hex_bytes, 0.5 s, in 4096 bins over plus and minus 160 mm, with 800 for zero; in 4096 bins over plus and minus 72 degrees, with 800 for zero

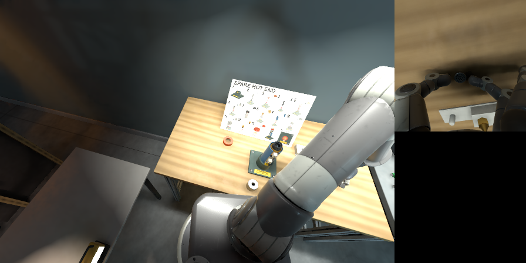R 634 797 276, 0 100 0, -86 0 52, 35, tips 0 -31 158, 30 125 157, 0 28 160, -30 123 159. Base. Head 4 55. Camera 1606, 0 82 58, 100 0 0

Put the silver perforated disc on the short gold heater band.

800800800800800800E1D80084280180080080080079C7FF800800800800800800800800
